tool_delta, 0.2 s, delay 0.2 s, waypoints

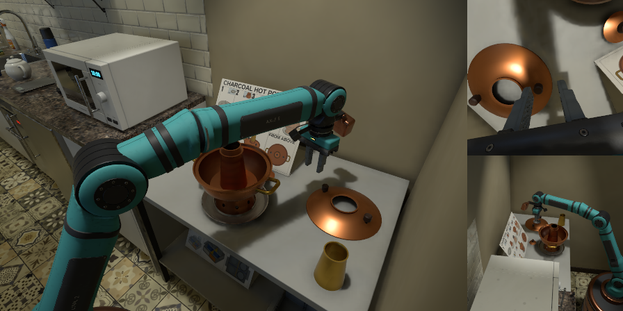R 227 522 656, 0 100 0, -57 0 82, 36. Base. Camera 666, -3 58 81, 100 5 0

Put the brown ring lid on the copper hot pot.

R458473554501500503500
